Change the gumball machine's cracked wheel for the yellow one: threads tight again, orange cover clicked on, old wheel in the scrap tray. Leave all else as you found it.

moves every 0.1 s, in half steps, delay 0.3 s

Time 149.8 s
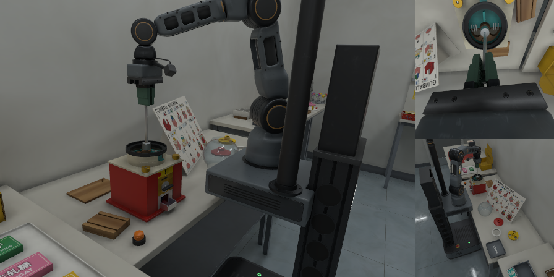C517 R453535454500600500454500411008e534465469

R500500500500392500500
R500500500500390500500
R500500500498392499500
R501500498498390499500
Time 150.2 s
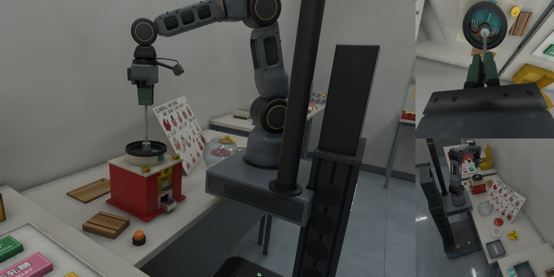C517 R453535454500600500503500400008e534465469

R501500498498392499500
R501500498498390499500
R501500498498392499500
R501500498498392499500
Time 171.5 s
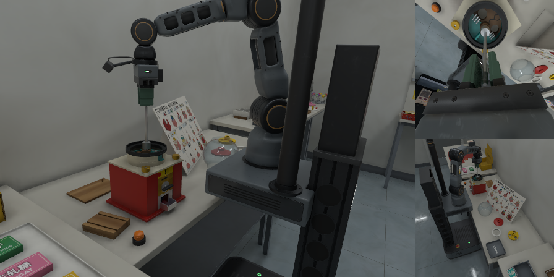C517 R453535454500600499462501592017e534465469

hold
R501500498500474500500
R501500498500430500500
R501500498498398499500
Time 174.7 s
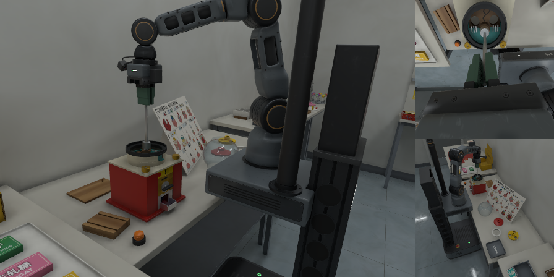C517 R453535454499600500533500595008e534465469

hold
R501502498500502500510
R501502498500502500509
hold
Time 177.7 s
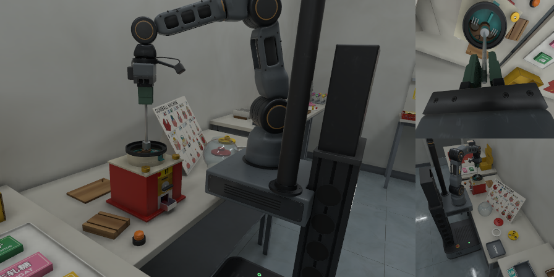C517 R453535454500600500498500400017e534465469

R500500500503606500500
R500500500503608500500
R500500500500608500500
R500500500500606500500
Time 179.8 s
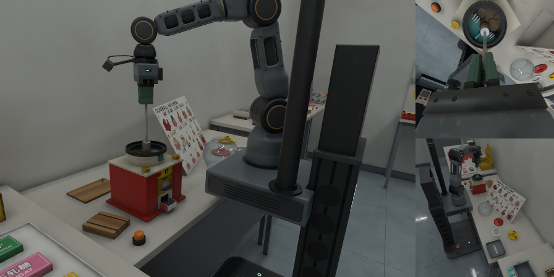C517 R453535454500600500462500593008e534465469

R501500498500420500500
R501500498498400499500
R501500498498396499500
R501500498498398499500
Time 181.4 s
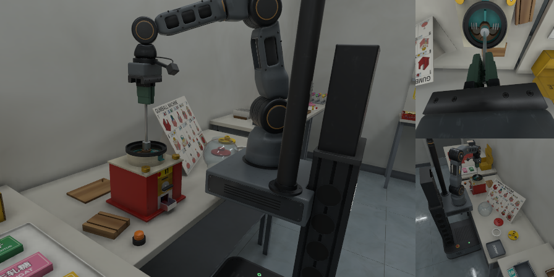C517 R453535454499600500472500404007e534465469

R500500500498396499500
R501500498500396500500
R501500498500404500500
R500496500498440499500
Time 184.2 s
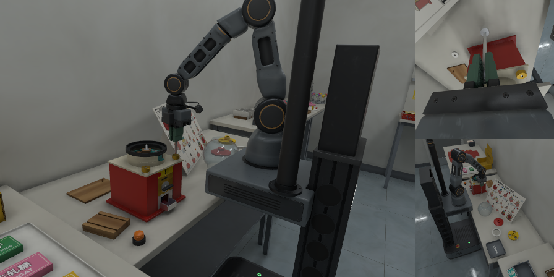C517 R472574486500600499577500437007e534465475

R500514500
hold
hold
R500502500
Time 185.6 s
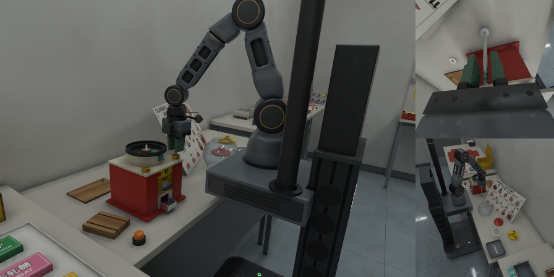C517 R472582486500600500577500437023e526467477

hold
hold
hold
hold
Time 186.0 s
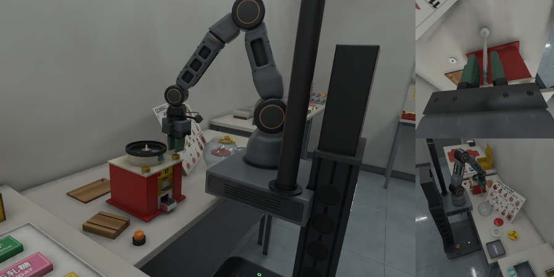C517 R472581486500600500578500437023e526467477

R500476500
R500452500500500500510
R500434500
R498430496501504498500
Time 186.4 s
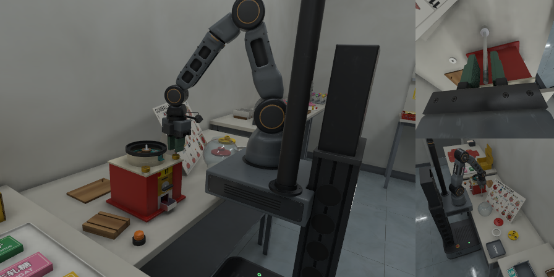C517 R472581486500600500578500437023e527467476

R490432477501516498500
R483436454500528500500
R473444433500534500500
R471454424500536500500
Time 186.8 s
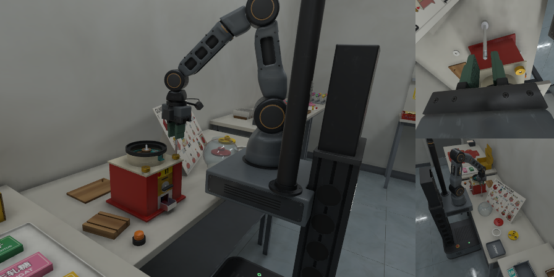C517 R472567485500600500576500435029e536465475

R468464417500536500500
R468470414500536500500
R468474411500538500500
R468480411498538499500
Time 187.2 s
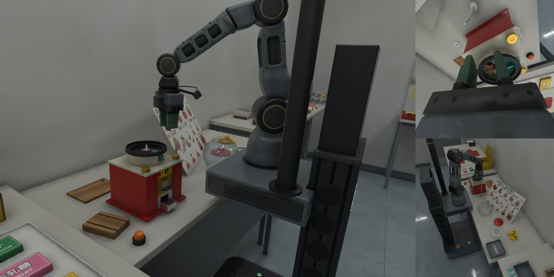C517 R467556471500600500558500418033e540464472

R466490413497536500500
R468504417499534502500
R476518436500524500500
R485526463500512500500
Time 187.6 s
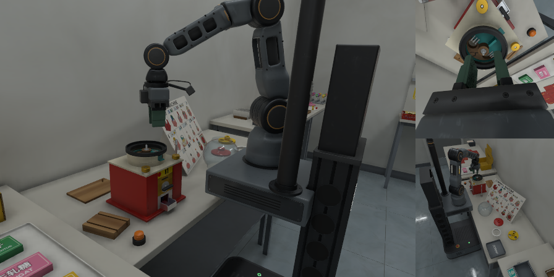C517 R460550452500600500533500406033e536465469

R494520485
R498508496499502502500
hold
hold
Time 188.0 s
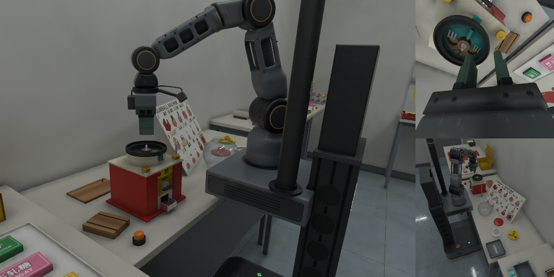C517 R456554440500600500519500402033e528467464

hold
R500518500
R500538500
R498548499
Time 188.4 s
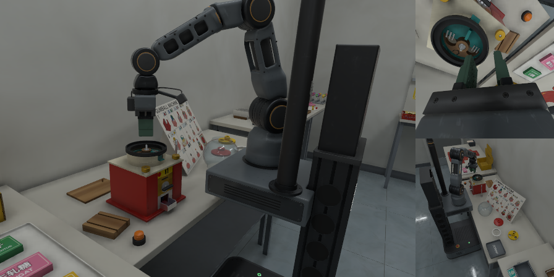C517 R456554440500600500518500402033e528467464

R500550500
R500548500
R499546502
R500536500
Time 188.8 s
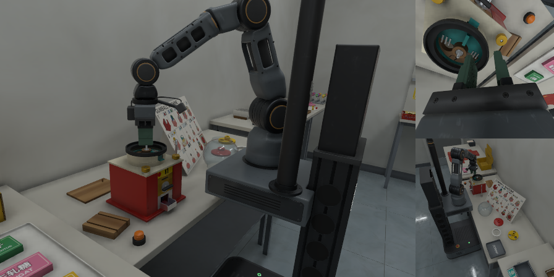C517 R455562440500600500518500402033e525468463

R502526501
R500514500
hold
hold
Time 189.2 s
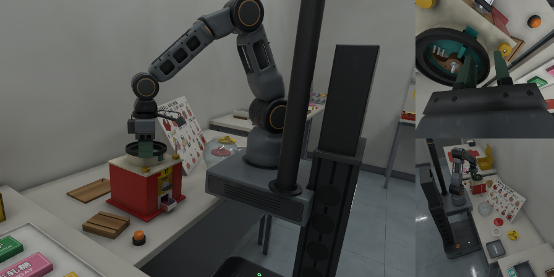C517 R455571440500600500518500402033e520471462

R500498500500500500468
hold
hold
hold
hold
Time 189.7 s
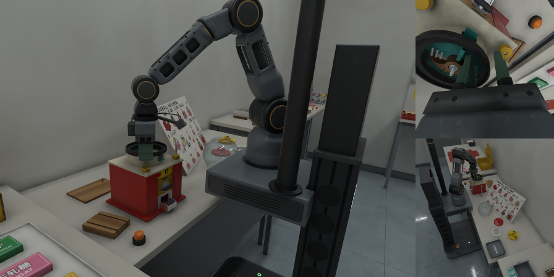C517 R455572440500600500518500402033e519471461

hold
R500498500
R500482500
R500466500
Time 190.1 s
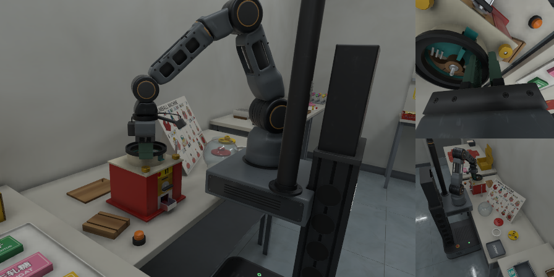C517 R455572440500600500518500402016e519471461

R500458500
R500462500
R500476500
R500490500
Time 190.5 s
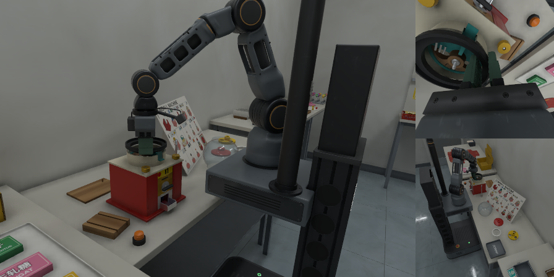C517 R455567440500600500518500402016e521470462

hold
hold
R507480508
R515458519
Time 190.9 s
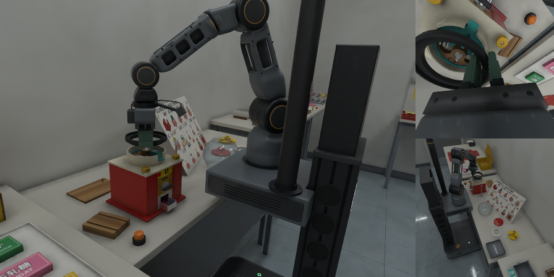C517 R455563440500600500518500402016e524469463

R535444540
R553444559
R565454573
R570464580
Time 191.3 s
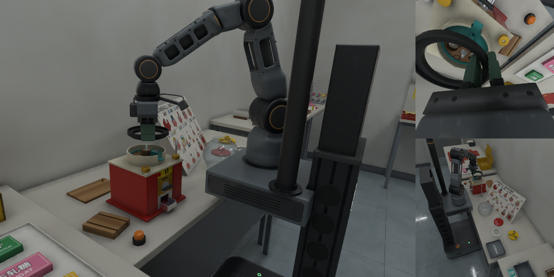C517 R458557443500600500519500402016e527467464

R573474582
R574478583501500498500
R576484585
R576490585
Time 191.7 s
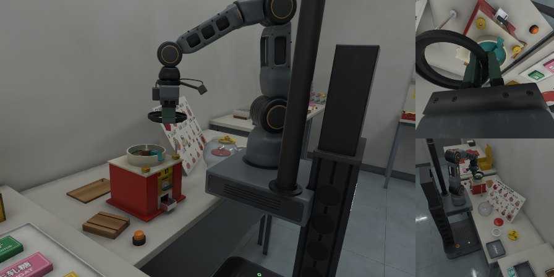C517 R471548458499600499519500402016e545463471

R578496586
R576500587501500498500
R575504586
R574508583
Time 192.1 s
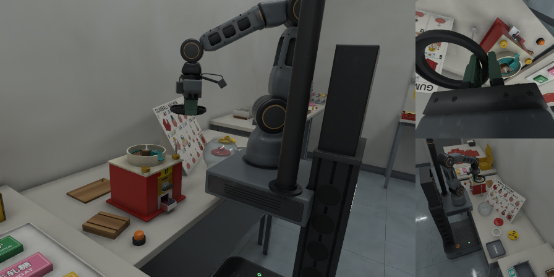C517 R487545476499600499519500402016e564464472

R574512583501500498500
R575516586
R573520585
R574526583
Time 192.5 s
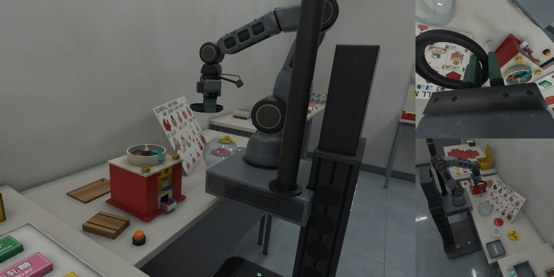C517 R503546494500600499519499402016e575467463

R574532583
R573538582
R570544580500500500500
R567548577
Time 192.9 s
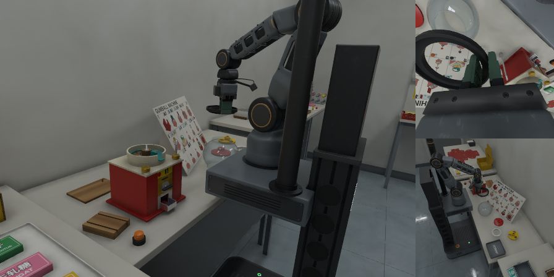C517 R519551511500600500518500402016e570468452

R566556574
R563564572
R560574567
R555582563
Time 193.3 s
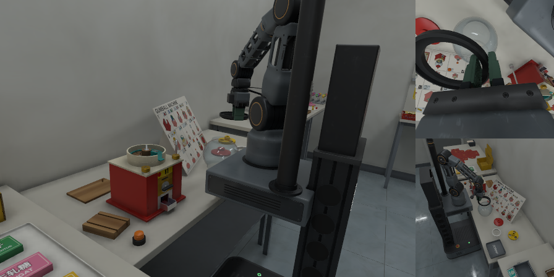C517 R533561528499600499518499402016e556464459

R548588555
R542596548
R533602536
R525606527
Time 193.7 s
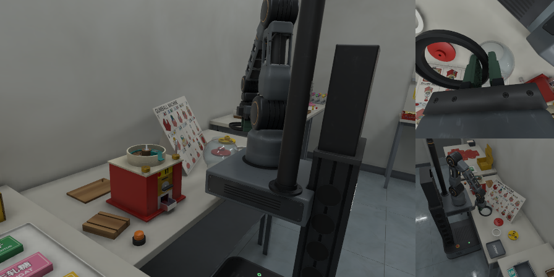C517 R545576541500600499518499402016e550464482

R516606518
R509600512
R504578505
R500554500
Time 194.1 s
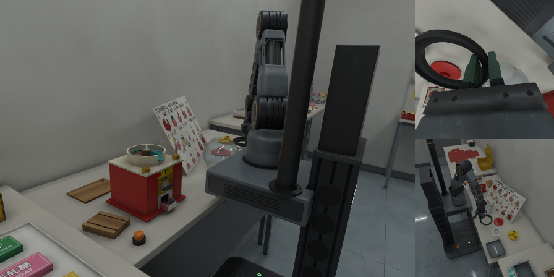C517 R552598548500600499518499402016e551471507

R501538498
R500528500
R500516500
hold
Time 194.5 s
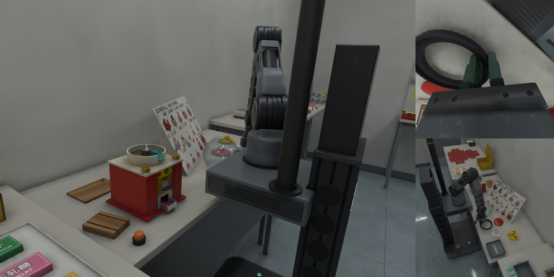C517 R553613549500600500518500402016e552482523

hold
R500502497497500500516
hold
hold
hold
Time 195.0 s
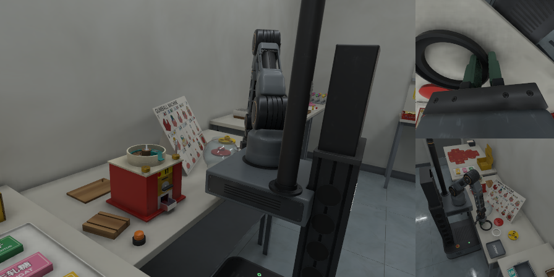C517 R553615550500600501518501402016e552484526

hold
hold
hold
hold
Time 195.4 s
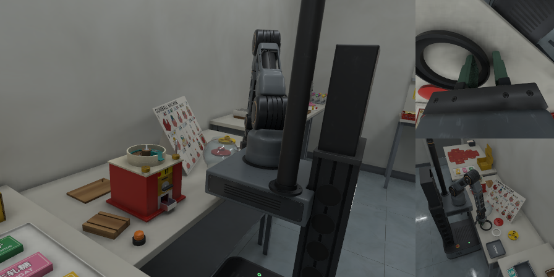C517 R553616549500600500518500402032e552485526

R500476500
R499450502500500500481
R496422502499504502500
R490406500499508504500
R479398491499512504500
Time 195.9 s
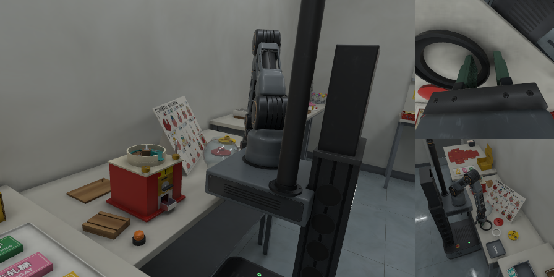C517 R553614549500600500518500402032e552483525

R467398484498514506500
R456404476498514509500
R449410468498514509500
R442418457499516507500
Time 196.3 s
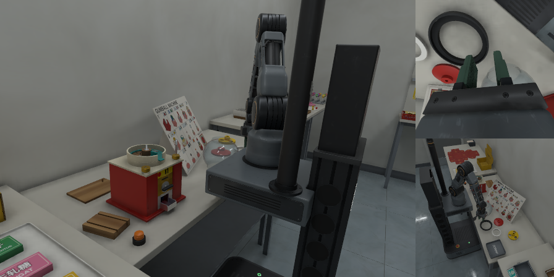C517 R550595549498600500513500401032e551472508

R437424451499516507500
R432430444498514509500
R430436440498514509500
R428444436499516507500
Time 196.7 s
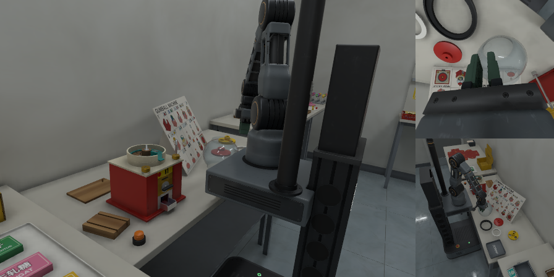C517 R540576542493600500503500400013e550464485

R426448435499516507500
R424452431501516508500
R426456429501514508500
R427460425500514510500
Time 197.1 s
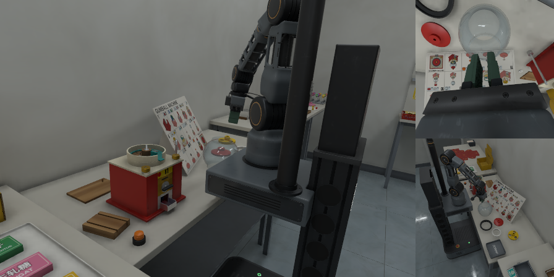C517 R525562530488599502492501400013e554464464

R427464425498516509500
R425466424499516507500
R423470423501514508500
R423474420501514508500
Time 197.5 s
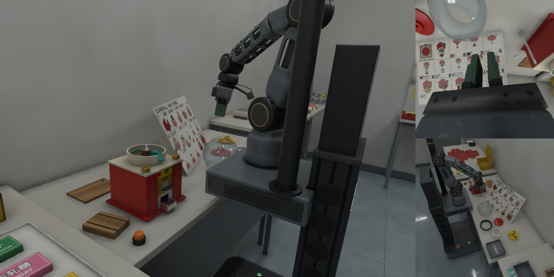C517 R510553515482598504481501402013e567467454

R426476419501514508500
R426480417501516508500
R426484417503516510500
R427490415504514508500
